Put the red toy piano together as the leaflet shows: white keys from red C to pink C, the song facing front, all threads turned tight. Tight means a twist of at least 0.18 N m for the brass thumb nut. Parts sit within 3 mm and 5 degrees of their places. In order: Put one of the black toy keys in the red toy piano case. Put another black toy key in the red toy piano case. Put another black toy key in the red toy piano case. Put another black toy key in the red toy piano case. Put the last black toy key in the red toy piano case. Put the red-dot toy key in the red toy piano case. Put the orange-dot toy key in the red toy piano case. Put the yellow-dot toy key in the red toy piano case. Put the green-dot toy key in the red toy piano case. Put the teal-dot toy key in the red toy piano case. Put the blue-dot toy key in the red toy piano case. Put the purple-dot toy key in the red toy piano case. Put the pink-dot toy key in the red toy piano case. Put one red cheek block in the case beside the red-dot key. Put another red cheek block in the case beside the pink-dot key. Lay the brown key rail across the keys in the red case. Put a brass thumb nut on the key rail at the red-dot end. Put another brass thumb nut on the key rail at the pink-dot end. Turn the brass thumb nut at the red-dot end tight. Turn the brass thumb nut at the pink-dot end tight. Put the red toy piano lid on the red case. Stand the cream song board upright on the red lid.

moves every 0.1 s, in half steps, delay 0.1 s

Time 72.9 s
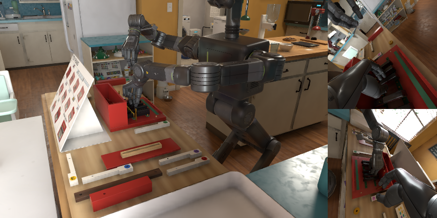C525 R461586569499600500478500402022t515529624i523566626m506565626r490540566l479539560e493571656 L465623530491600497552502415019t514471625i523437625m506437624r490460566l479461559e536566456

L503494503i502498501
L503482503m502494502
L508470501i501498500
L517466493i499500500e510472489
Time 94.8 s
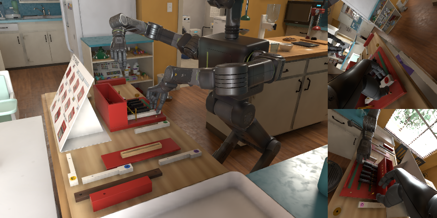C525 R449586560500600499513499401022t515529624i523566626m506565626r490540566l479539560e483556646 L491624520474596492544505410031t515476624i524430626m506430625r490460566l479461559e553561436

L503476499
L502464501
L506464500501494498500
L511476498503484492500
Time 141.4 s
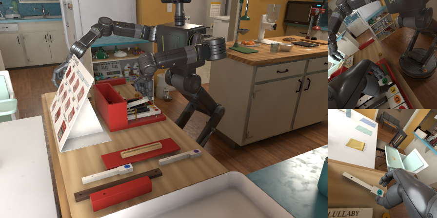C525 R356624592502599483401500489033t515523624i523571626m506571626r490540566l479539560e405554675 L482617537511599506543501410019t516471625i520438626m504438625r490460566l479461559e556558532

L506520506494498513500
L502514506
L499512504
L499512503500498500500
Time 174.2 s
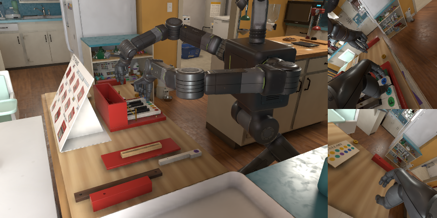C525 R439616590500600499453500588030t516524624i524569625m506569626r490540566l479539560e513548615 L477623548496600506553507415019t514470624i522437626m503435627r490460567l479461559e523571453

hold
Lt499497500i499502499m500505498
Lt500499500i500501500m500502500
Lt500500499i500499500m500499500
L501500498t500500499i500499500m500498500
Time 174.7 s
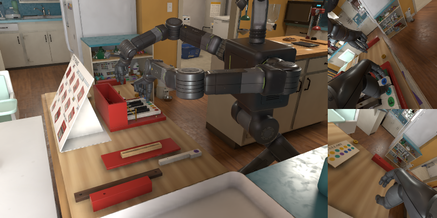C525 R439616590500600499453500588030t516524624i524569625m506569626r490540566l479539560e513548615 L477623548496600506553507415021t514472625i522437626m503436627r490460567l479461559e523571453

Lt500501500i500498500m500498500
Lt500502500i500498500m500498500
Lt500505500i500493499m500495499
Lt500506500i501495499m502496499
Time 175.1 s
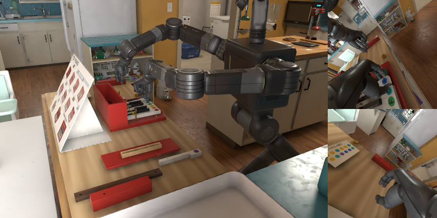C525 R439616590500600500453500588030t516524624i524569625m506569626r490540566l479539560e513548615 L477623548496600506553507416024t515472624i522434626m503433627r490460567l479461559e523571453

Lt500506500i501497499m503498498
Lt500505500i501500500m503501499
Li501501500
hold
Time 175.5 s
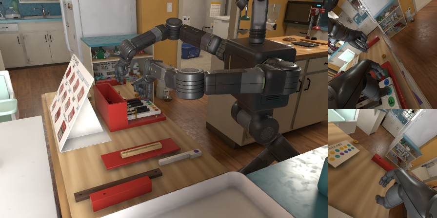C525 R439616590500600500453500588030t516524624i524569625m506569626r490540566l479539560e513548615 L477623548496600506553507416033t515477624i523430625m506430625r490460567l479461559e523571453

hold
L504490499t501502501
L504482499t501501501
L501468498t500499501
L503462495t500496500
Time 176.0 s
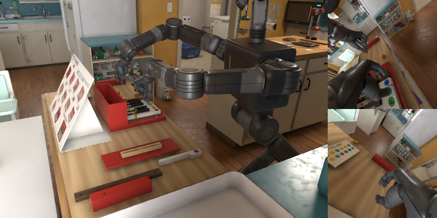C525 R439616590500600500453500588030t516524624i524569625m506569626r490540566l479539560e513548615 L477622548496600505553507415034t515480625i524430625m506430625r490460567l479461559e523570453

L513468478
L524486457
L537498427e514492431
L547504408498502499500e523492412
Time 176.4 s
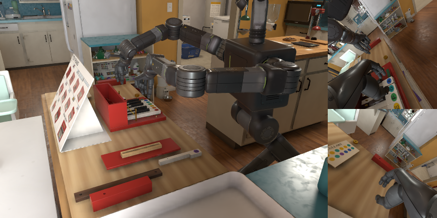C525 R439616590500600499453500588030t516524624i524569625m506569626r490540566l479539560e513548615 L479617544496600506553507416031t515476625i524430625m506430625r490460567l479461559e524567448

L553508398e533496401
L554510396498504499500e539504402
L554510396e548504402
L554510396497504497500e554504404
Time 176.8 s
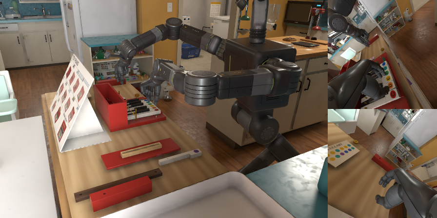C525 R439616590500600500453500588030t516524624i524569625m506569626r490540566l479539560e513548615 L489618525496600505552506415031t515476625i524430625m506430625r490460567l479461559e531566428

L554508396e562504408
L554508394e570504410
L554508396498502499500e578504415
L554506396498504499500e583504421
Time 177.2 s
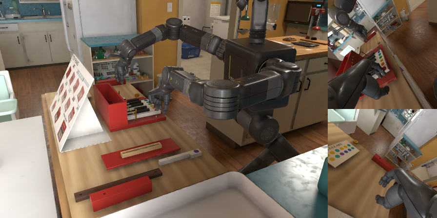C525 R439616590500600499453500588030t516524624i524569625m506569626r490540566l479539560e513548615 L499620504497600504551504414031t515476625i524430625m506430625r490460567l479461559e543567409

L554506396498504499500e592504423
L554504396497504497500e596504431
L552504396e600504440
L552502396498504499500e605504449
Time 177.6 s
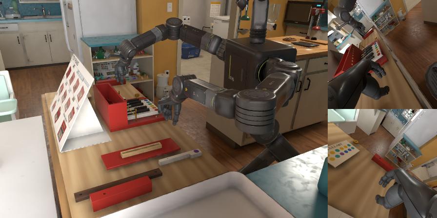C525 R439616590500600500453500588030t516524624i524569625m506569626r490540566l479539560e513548615 L510622483498600502549503413031t515476625i524430625m506430625r490460567l479461559e562568394

L552502396e614500453
L554502396498502499500
L554502396497502497500
L552504402497504497500
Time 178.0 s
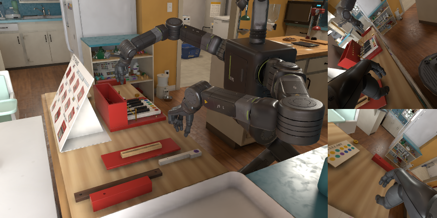C525 R439616590500600500453500588030t516524624i524569625m506569626r490540566l479539560e513548615 L521623462499600501547502412031t515476625i524430625m506430625r490460567l479461559e585569384

L542508421
L529510441
L517508469
hold
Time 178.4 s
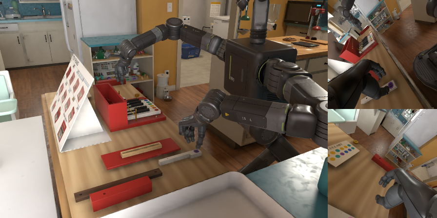C525 R439616590500600500453500588030t516524624i524569625m506569626r490540566l479539560e513548615 L529624445500600500546500411031t515476625i524430625m506430625r490460567l479461559e603570381

hold
hold
L500498500
L500500500
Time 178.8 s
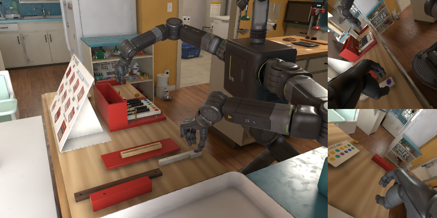C525 R439616590500600500453500588030t516524624i524569625m506569626r490540566l479539560e513548615 L530625444500600500546500411031t515476625i524430625m506430625r490460567l479461559e604570381

L500512500
L500526502
L502532501
L502530501
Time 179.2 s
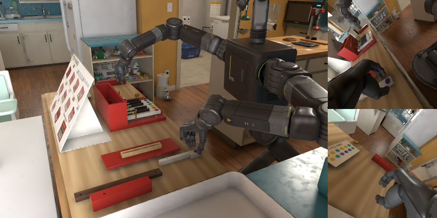C525 R439616590500600500453500588030t516524624i524569625m506569626r490540566l479539560e513548615 L530629444500600500546500411031t515476625i524430625m506430625r490460567l479461559e604570381

L502518500
hold
hold
L500498502
hold
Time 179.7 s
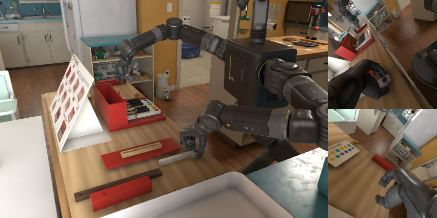C525 R439616590500600500453500588030t516524624i524569625m506569626r490540566l479539560e513548615 L530632444500600500546500411031t515476625i524430625m506430625r490460567l479461559e603571381

Lt501491500i497509500m498507500
hold
hold
Lt500493499i499506499m499505499
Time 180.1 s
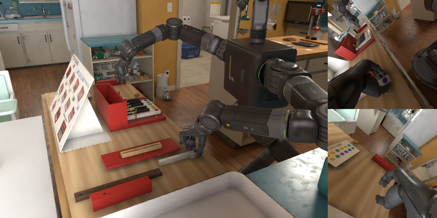C525 R439616590500600500453500588030t516524624i524569625m506569626r490540566l479539560e513548615 L530632444500600500546500411021t516471625i521436626m504435626r490460567l479461559e603571381

Lt501490498i499509498m499507498
Lt501486497i499512497m499508498
Lt501482495i499513496m500508497
Lt502479493i500514495m501508497
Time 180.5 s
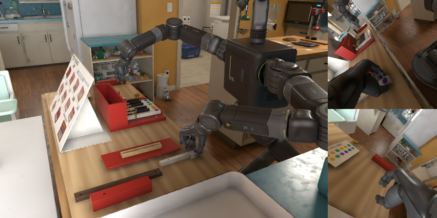C525 R439616590500600500453500588030t516524624i524569625m506569626r490540566l479539560e513548615 L530632444500600500546500411019t516472626i520438626m503438626r490460567l479461559e603571381

Lt502477492m502508496
hold
hold
hold
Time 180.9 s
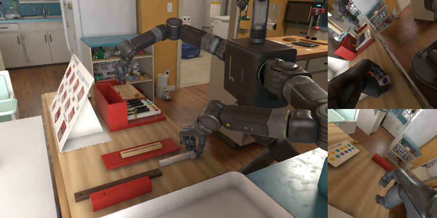C525 R439616590500600500453500588030t516524624i524569625m506569626r490540566l479539560e513548615 L530632444500600500546500411019t516471625i521438626m504438626r490460567l479461559e603571381

hold
L503498503
hold
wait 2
R502478501 L502478508
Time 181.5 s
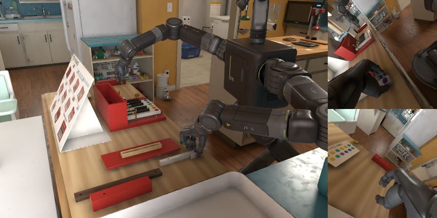C525 R439616590500600500453500588030t516524624i524569625m506569626r490540566l479539560e513548615 L530632444500600500546500411019t516471625i521438626m504438626r490460567l479461559e603571381

R504462501 L503456520
R502458500 L502440549
R502468500 L499438579501502498500e443482504
R498480500 L494446598
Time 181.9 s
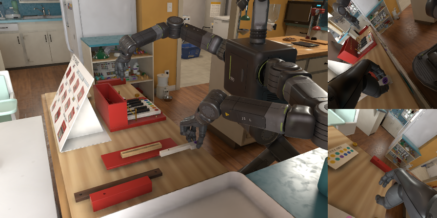C525 R440610590500600500453500588030t516524624i524569625m506569626r490540566l479539560e514547615 L530624451500600500546500411019t516471625i521438626m504438626r490460567l479461559e601570381

L487458604501502496500
R500500502 L482468608503500495500
L476472609503500495500
L471474608503500497500e381478550
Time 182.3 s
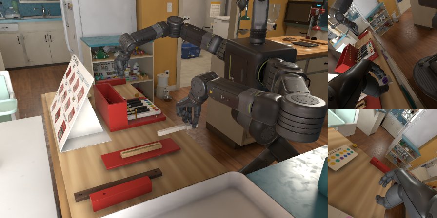C525 R439608590500600500453500588030t516524624i524569625m506569626r490540566l479539560e514546615 L527616472504600501545499411019t516471625i521438626m504438626r490460567l479461559e582567385

L467478607503500497500e387474557
L463480606503500497500
L460482603503500497500
L455486600503500497500
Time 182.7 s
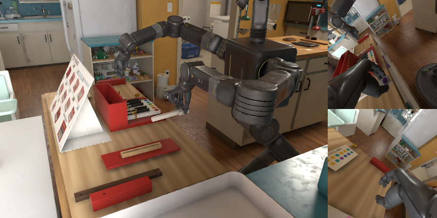C525 R439608590500600500453500588030t516524624i524569625m506569626r490540566l479539560e514545615 L519611494506600503544500410019t516471625i521438626m504438626r490460567l479461559e559562396

L449486599503500497500e414488585
L446486598503500497500e422488592
L443486595e432492591
L438488592502500500500e440500591
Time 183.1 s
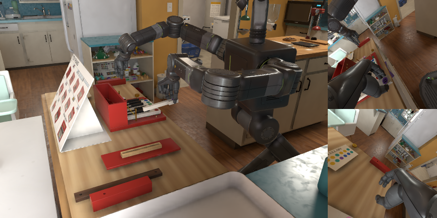C525 R439608590500600500453500588030t516524624i524569625m506569626r490540566l479539560e514546615 L509609514510599504544499410019t516471625i521438626m504438626r490460567l479461559e541560413

L434490589502502500500e447506594
L433494585e454508596
L428494584502500500500e461510598
L426498582e467510605
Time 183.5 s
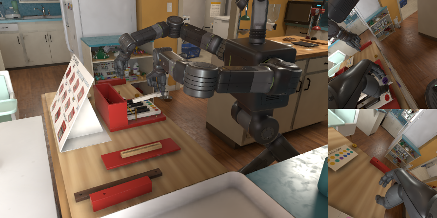C525 R439608590500600500453500588030t516524624i524569625m506569626r490540566l479539560e514546615 L495608533511599505543499410019t516471625i521438626m504438626r490460567l479461559e529560433

L423500579
L421508573
L425516564
L445524543
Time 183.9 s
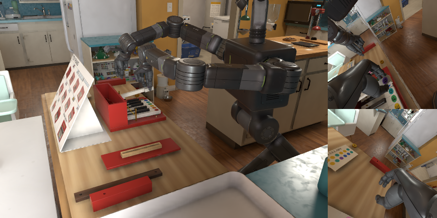C525 R439608590500600500453500588030t516524624i524569625m506569626r490540566l479539560e514546615 L479609549512599505543499410019t516471625i521438626m504438626r490460567l479461559e523563455

L467526523
L485518506
L498506499
hold
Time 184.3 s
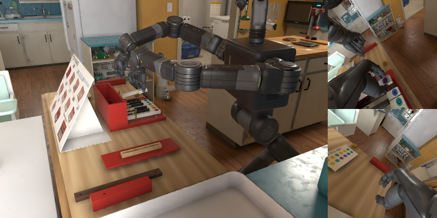C525 R439608590500600500453500588030t516524624i524569625m506569626r490540566l479539560e514546615 L472614554511599505544500410019t516471625i521438626m504438626r490460567l479461559e523568466

hold
L501498498
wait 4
R503496495 L503496497
hold
